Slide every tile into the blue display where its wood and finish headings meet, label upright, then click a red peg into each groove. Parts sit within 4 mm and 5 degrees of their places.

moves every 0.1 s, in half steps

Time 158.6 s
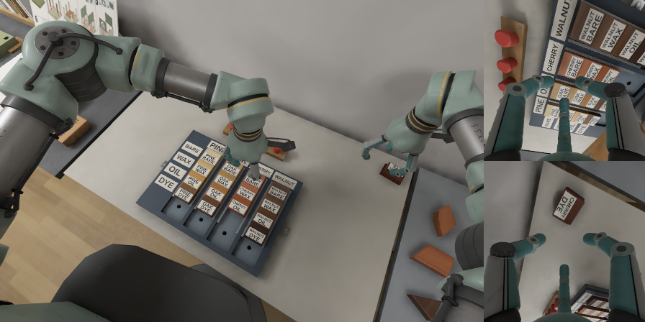C562 R594645329500600500439500421067t500459646i536521647m464521647e580579259 L501642327500600500534500406039t500528646i524487646m477487646e433564327

R594520479500502497500 L459498637500478500500
R567524484 L461498636501478501500
R536520490 L460500630501480501500
R514510494 L463502621503482500500
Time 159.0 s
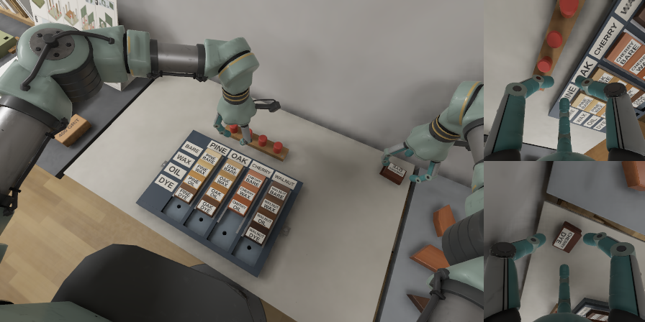C562 R607649327500600500438500421067t500459646i536521647m464521647e579582261 L494642351500600499546500411039t500528646i524487646m477487646e429566328

R500502497 L468506599501486499500
L475512573
L486510541
L492508517
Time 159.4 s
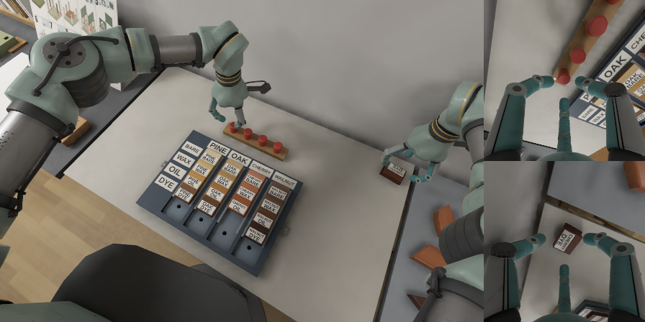C562 R607649327501600500438501421067t500459646i536521647m464521647e578582262 L491644363500600499551499414039t500528646i524487646m477487646e430569328

L497502503
hold
hold
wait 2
R494496495
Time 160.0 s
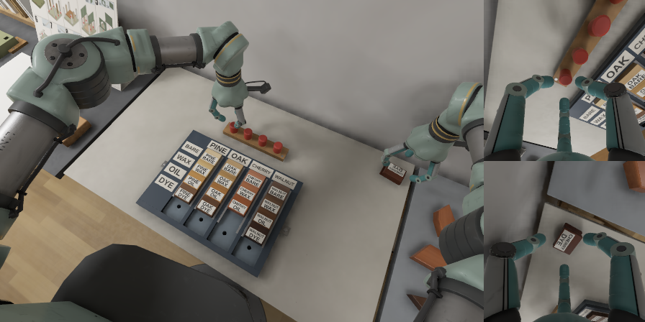C562 R607649327501600500438501421067t500459646i536521647m464521647e578582262 L491645364500600500550500414039t500528646i524487646m477487646e431570328

R493494493 L496498496
R493494493
L496496496
hold
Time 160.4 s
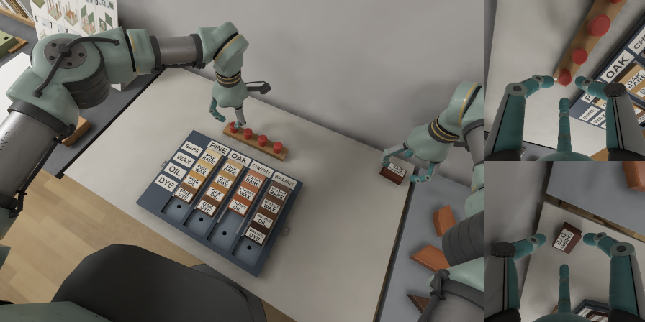C562 R606649327501600500438501421067t500459646i536521647m464521647e579582261 L491645364500600500550500414039t500528646i524487646m477487646e430570328

hold
hold
R494514495
R494530495500500503500
R494542495
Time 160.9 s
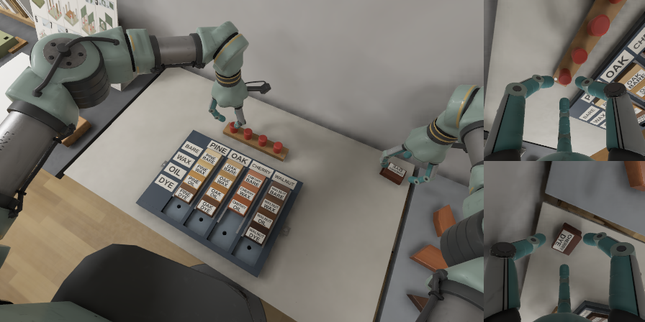C562 R606652327500600500438500421067t500459646i536521647m464521647e578583261 L491644364500600500550500414039t500528646i524487646m477487646e430570328

R496538496
R493528496
R494516495
hold
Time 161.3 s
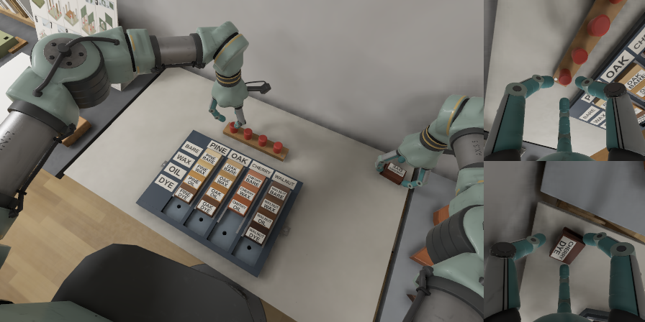C562 R606658327499600500438500421067t500459646i536521647m464521647e577587262 L491645364500600500550500414039t500528646i524487646m477487646e430570328

hold
R496496496
hold
hold
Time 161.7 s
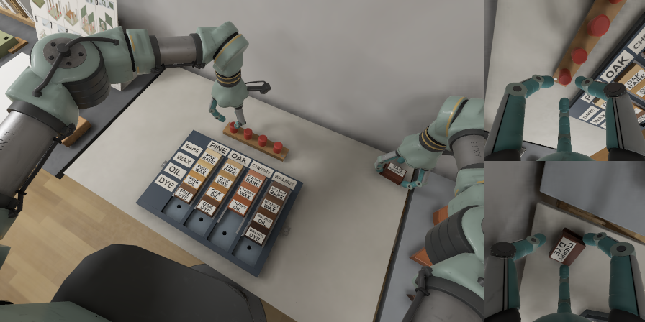C562 R606658327499600500438500421067t500459646i536521647m464521647e577587263 L491644364500600500550500414039t500528646i524487646m477487646e430570328

Rt500504500i496498500m504498500
Rt500512500i490494500m510494500
Ri490494500m510494500
Rt500512500i489494500m510494500
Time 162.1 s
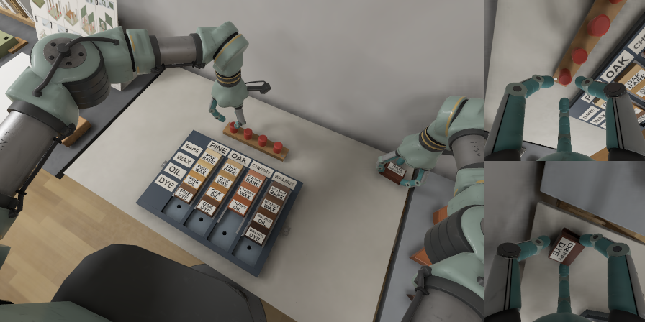C562 R606658327499600500438500421055t500466646i532518647m469518647e577587263 L491645364500600500550500414039t500528646i524487646m477487646e430570328

Rt500512500i501502499m499502499
Rt500500499i495499498m506499498 L497498497
Rt500501498i489496496m511496496
Rt500503497i483491494m517491494
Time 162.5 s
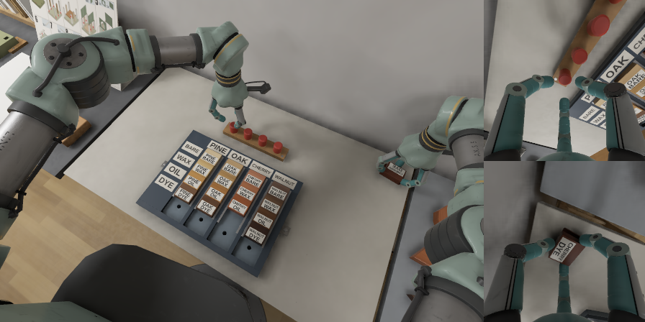C562 R606658327499600500438500421048t500473646i531516647m469516647e577587263 L491645364500600500550500414039t500528646i524487646m477487646e431570328

R494492495t500507498i483492495m517492495
R490472493t500506498
R486448492m516495495
R474434487501490499500
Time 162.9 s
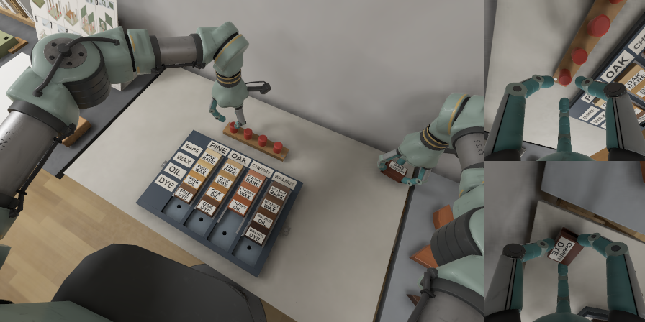C562 R606656327499600500438500421046t500474645i531514646m470514646e578585261 L491645364500600500550500414039t500528646i524487646m477487646e430570328

R460438481500476500500
R444450475499460499500
R431466471499448499500i484495495
R418480467499436499500
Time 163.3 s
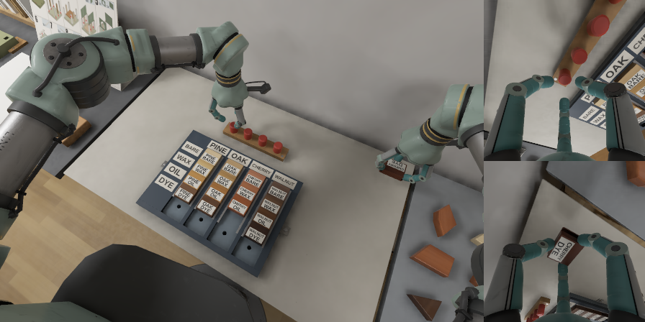C562 R597646323501600500455500411046t500474645i531514646m470514646e585579253 L491645363500600500550500414039t500528646i524487646m477487646e430570328

R407490465499426499500
R395494460497416500500
R384496454497408500500
R374496450497400500500
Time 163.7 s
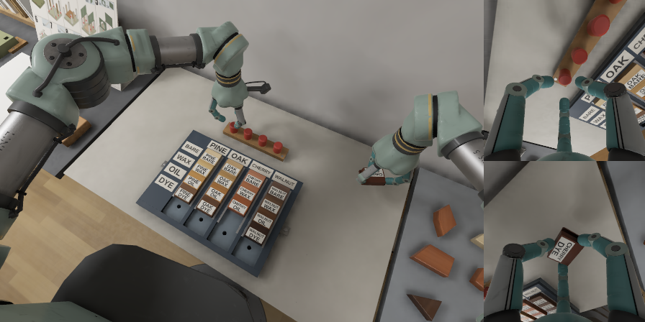C562 R580645317502600500503500400046t500474645i531515646m470514646e589577247 L491645364500600500550500414039t500528646i524487646m477487646e430570328

R364496446497392500500
R360498445496386502500
R357496445494384500500
R355498447494384500500
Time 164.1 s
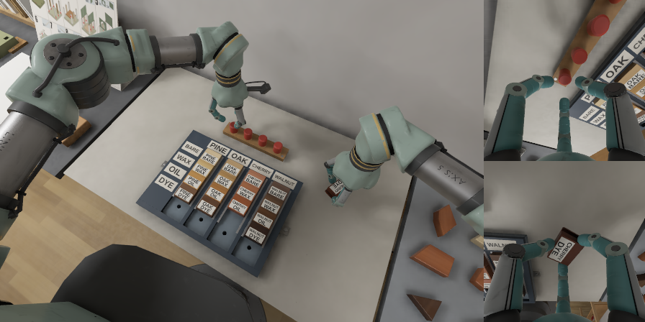C562 R556645307503600499565498424046t500474645i531515646m470514646e589574247 L491645363500600500550500414039t500528646i524487646m477487646e431570328

R357496445494386500500
R357496445493386502500
R355496444493386502500
R355498444493384502500i483495495m517496495e443494575
